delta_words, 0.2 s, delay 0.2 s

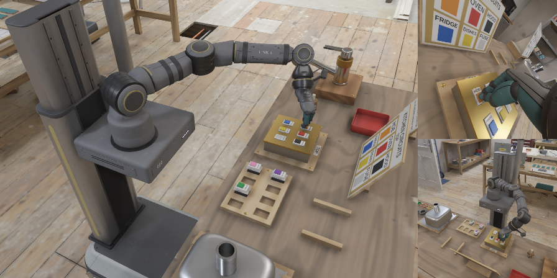R 282 716 873, 0 100 -1, 1 -1 -100, 0, tips 12 41 101, 17 35 103, 5 39 103. Base. Camera 787, -3 66 75, 100 4 0

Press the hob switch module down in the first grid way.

R left 10 up 11 near 20 cw 8t504524484i498485490m499491496 B500500500
